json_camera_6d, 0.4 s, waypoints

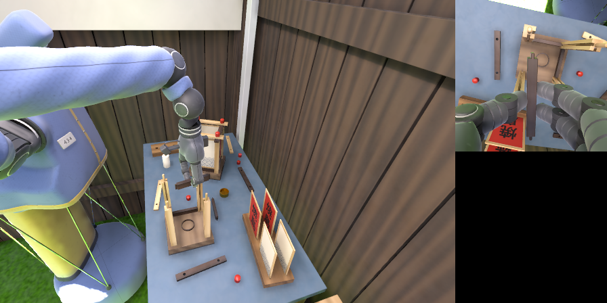R -110 86 725, -5 78 63, -41 -59 70, 7, tips 0 -15 176, 15 14 178, -15 16 178. Base. Camera 1626, 5 -80 -60
{"arm": {"position": [-0.110, 0.086, 0.725], "rotation": [-0.909, 0.221, -0.352, -0.413, -0.589, 0.695], "gripper": 0.007, "thumb": [0.000, -0.015, 0.176], "index": [0.015, 0.014, 0.178], "middle": [-0.015, 0.016, 0.178]}, "base": [0.000, 0.000, 0.000]}

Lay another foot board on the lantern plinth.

{"arm": {"position": [-0.130, 0.125, 0.722], "rotation": [-0.954, 0.139, -0.265, -0.293, -0.614, 0.733], "gripper": 0.000, "thumb": [0.000, -0.005, 0.172], "index": [0.015, 0.007, 0.175], "middle": [-0.015, 0.009, 0.175]}, "base": [0.000, 0.000, 0.000]}
